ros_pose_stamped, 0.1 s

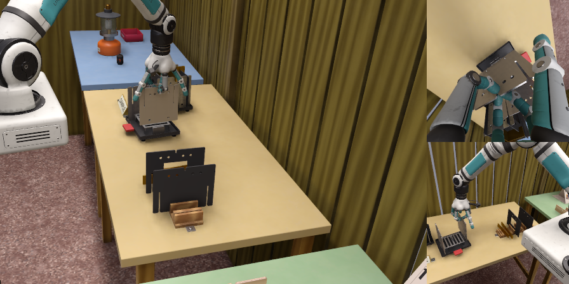R 560 335 1001, 0 9 -100, 1 100 9, 1, tips 0 -8 132, 95 -31 143, 6 7 134, -5 7 134, -89 -29 145. Base. Camera -4 -1126 1637, 42 78 -47, 89 -45 7
pose: {position: {x: 0.5602, y: 0.3349, z: 1.0013}, orientation: {x: -0.006, y: -0.999, z: -0.043, w: 0.001}}
gripper: {position: 0.0007}
thumb: {thumb_x: 0.0000, thumb_y: -0.0079, thumb_z: 0.1324}
index: {index_x: 0.0951, index_y: -0.0308, index_z: 0.1429}
middle: {middle_x: 0.0055, middle_y: 0.0068, middle_z: 0.1336}
ring: {ring_x: -0.0050, ring_y: 0.0067, ring_z: 0.1340}
little: {little_x: -0.0895, little_y: -0.0294, little_z: 0.1453}
base: {forward: 0.0000, left: 0.0000, turn_left: 0.000}

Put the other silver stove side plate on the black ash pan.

pose: {position: {x: 0.5611, y: 0.3346, z: 0.9964}, orientation: {x: -0.006, y: -0.999, z: -0.046, w: -0.001}}
gripper: {position: 0.0067}
thumb: {thumb_x: 0.0000, thumb_y: 0.0103, thumb_z: 0.1137}
index: {index_x: 0.0952, index_y: -0.0309, index_z: 0.1429}
middle: {middle_x: -0.0066, middle_y: -0.0094, middle_z: 0.1153}
ring: {ring_x: 0.0065, ring_y: -0.0093, ring_z: 0.1145}
little: {little_x: -0.0893, little_y: -0.0294, little_z: 0.1454}
base: {forward: -0.0001, left: 0.0001, turn_left: 0.000}
